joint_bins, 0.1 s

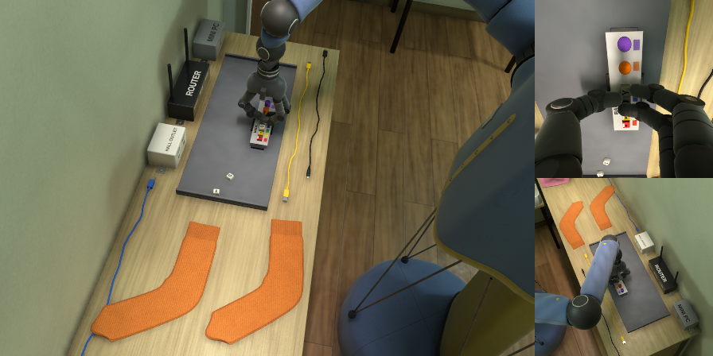R joints 108 23 -118 108 -66 9 -19, 715 -52 40, 1 0 -100, -98 -21 0, 1, tips 0 -14 158, 15 17 160, -15 2 155. Torso joints 564. Camera 314 925 1098, 22 -58 -79, -89 -44 8

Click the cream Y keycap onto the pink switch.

127 128 128 128 128 127 128 0 128 128 128 128 128 129 128 128 128 128
